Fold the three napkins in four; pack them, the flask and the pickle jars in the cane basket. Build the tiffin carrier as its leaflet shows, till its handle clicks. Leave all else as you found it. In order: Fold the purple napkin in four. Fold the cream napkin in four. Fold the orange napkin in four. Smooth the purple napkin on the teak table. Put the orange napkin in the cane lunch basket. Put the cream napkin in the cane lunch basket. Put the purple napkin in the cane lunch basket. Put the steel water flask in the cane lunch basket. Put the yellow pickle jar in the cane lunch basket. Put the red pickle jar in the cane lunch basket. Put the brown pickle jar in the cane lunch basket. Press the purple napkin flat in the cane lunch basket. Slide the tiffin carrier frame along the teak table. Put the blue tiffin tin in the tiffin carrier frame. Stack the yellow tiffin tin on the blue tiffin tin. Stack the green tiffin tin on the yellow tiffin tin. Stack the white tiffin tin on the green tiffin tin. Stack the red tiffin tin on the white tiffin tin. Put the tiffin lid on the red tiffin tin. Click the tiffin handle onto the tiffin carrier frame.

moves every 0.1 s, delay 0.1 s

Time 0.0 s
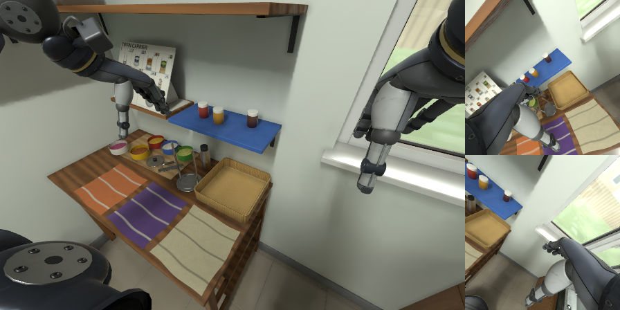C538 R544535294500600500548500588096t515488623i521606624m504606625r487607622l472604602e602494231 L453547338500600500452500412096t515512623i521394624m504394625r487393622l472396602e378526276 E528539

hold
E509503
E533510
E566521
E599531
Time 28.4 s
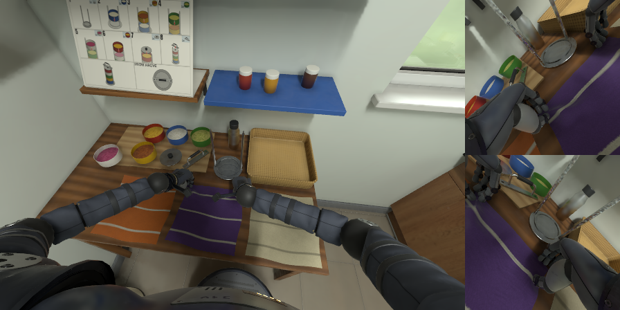C552 R506682338500600501489499599031t515523625i521570626m504569626r488568622l473571610e578613274 L452682347500600501461501408006t515463624i521444625m504440625r488446622l472444609e390602272 E508552

Ri500501500 Li500499501
Rt500499500i500501500m499502500 Lt500501501
Ri500500499
Rt501500500 Lr500501500l500501500
Rt501501500i500499500 Lm500501500
Ri500499500m500501500 Li501500500
Rt501501500 Ll501501500
Rt501502500i500499500m501500500 Lr500501500
Ri500499500
hold
Rt500506500i500494500m500495500r500495500l500496500 L500502501t501490497i499505499m500503499
L500503501t503472487i498515494m500508497
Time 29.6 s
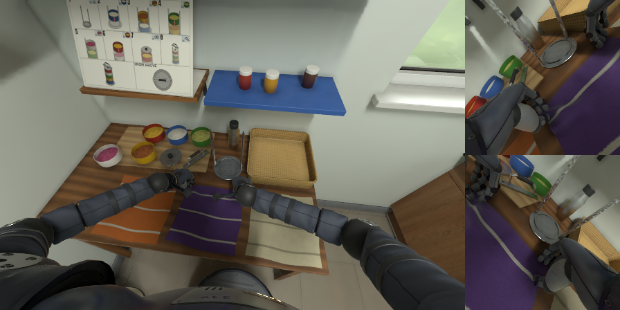C552 R506682338500600500489500599029t515525625i521568626m504569625r488568622l473570610e578613275 L451682347500600501461501408004t515462624i521445625m504442625r488448622l473445609e390602272 E508552

R501504500t500506500i500494500m500495500r500495500l500495500 L500503500t507456471i498525487m501514494
Rt500506500i500493500m500495500r500495500l500495500 L500503500t509456464i498528483m501515492r500501500l500501500
Rt500506500i500493500m500495500r500495500l500494500 Lt510460467m501512494
Rt500506500i500493500m500495500r500495500l500494500 Li498529483l500502500
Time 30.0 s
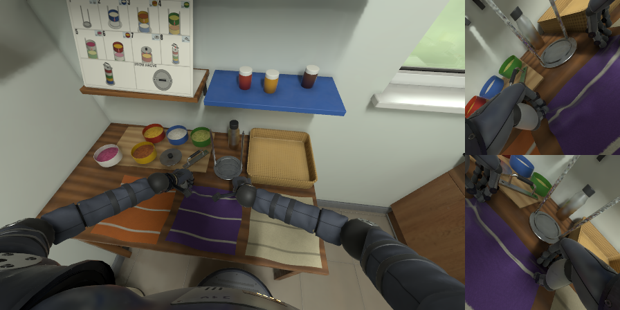C552 R506682338500600500489500599015t515531625i521560626m504562626r488561622l473563610e578613275 L452682347500600501461501408000t516450619i522447624m508447623r488448622l473446609e390602272 E508552

Rt500506499i500493499m500495499r500495500l500494500 L500504500m497512494r500501500
Rt500507499i500493499m500495499r500495500l500494500 Lt508461468r500501500
Rt500506499i500493499m500495500r500495500l500494500 Li497529483m497513494l500501500
Rt500505500m500496500r500495500l500494499 Li497529483r500501500l500501500
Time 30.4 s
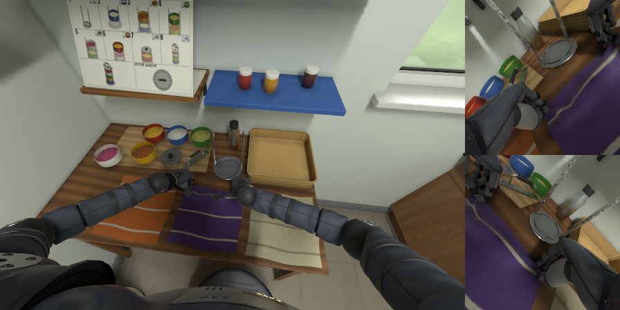C552 R506682338500600500489500599002t515537624i522553626m504556625r488555622l472556610e578613275 L452682347501600501461501408000t514448618i521448624m504448623r488449622l473448609e390603272 E508552

Rt500504500i499494499m500496500r500495500l500494499 Lm501513494r500501500
R500500500500500500500t500505500m500495500r500495500l500495500 L500500501500500500500i497529483r500502500l500501500
R500501501t500501499r500495500 L500500501t510467471m502513493l500501500
Ri500498499m500495500
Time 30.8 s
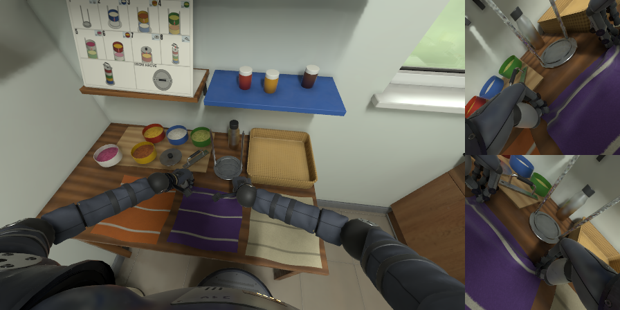C552 R506682338499600500489499599000t514537625i521551626m504551626r488549622l472550610e578613274 L452682347501600501461501408000t515443617i522450624m505448624r488451622l472449609e390602271 E508552

Rt501505499i500497499m500500499
Rt501509498i500496498m500500499 Lt510470473l500501500
Rt504530488i498485493m500495496 Lt510476480i498521487m502508496
Rt508548470i496473485m501488493 Lt510478480m502507496
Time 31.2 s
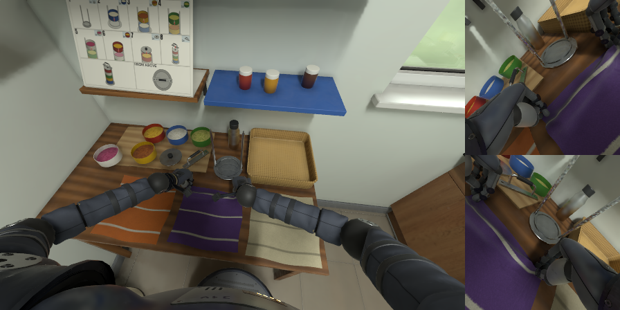C552 R506682338500600500489500599000t514540625i522551626m504551625r488547622l472549610e578613274 L452682347501600501461501408000t513435612i521457621m503453621r488452622l472450609e390603271 E508552

Rt511555456i495466479m501484490 Lt509478481
R500500500i494468480 Lm500509495
Rt512550458
Rm501482490
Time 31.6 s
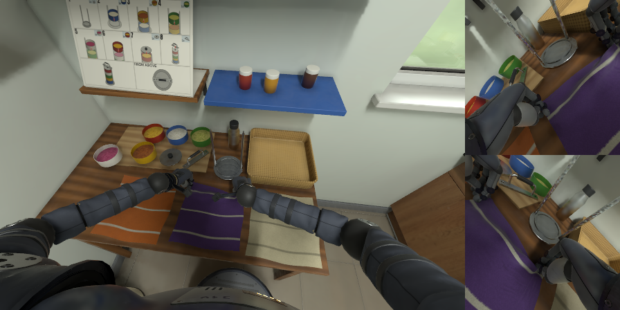C552 R506682338500600500489500599000t513545623i522548625m504552625r488547622l472549610e578613274 L452682347501600501461501408000t516433611i521456622m505452622r488452622l472450609e390603271 E508552

Rm501482490 Lt505484486i498519488m499508495r500497500l500497500
L500499500t503489493i499515491m499505497
Rt512550459i495468479 L500496500t502494498i500511493m499503498
L500492500499501501500t504498501i501507495m501500500
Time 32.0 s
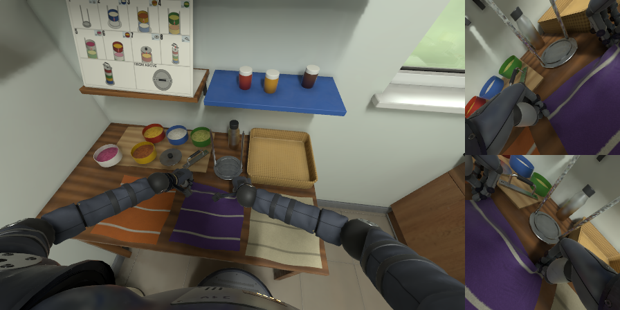C552 R506682338500600500489500599000t513545623i522549625m504552625r488547622l472549610e578613274 L452682347501600501461501408000t512434612i519457621m503453621r488449621l472447609e390602271 E508552

L500491500t502511507i504497499m500492502r499492501l499493501
L500491500t500534514i505480503m500481503r499485501l499484501
L500493500t500548516i505468503m499474503r498477500l500476500
L500495501t496548515i504471503m498477503r500484500
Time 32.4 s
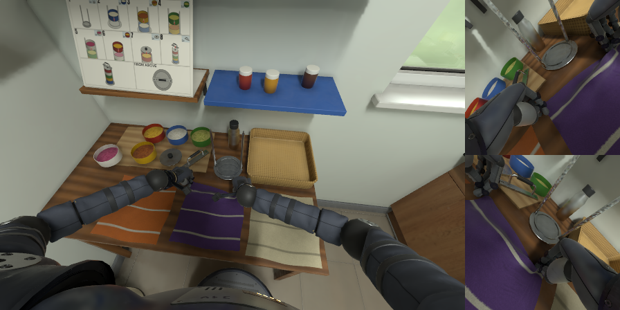C552 R506682338500600500489500599000t513545623i522549625m504552625r488547622l472549610e578613274 L452678347500600500460500408000t512447620i523444621m502437624r487435622l471433610e388600272 E508552

Lt499537507i503478501m501484501r501488499l501488499
L500499500t501514500i500492500m502494500
Lt503505499i499496501
Li498499501m501500500
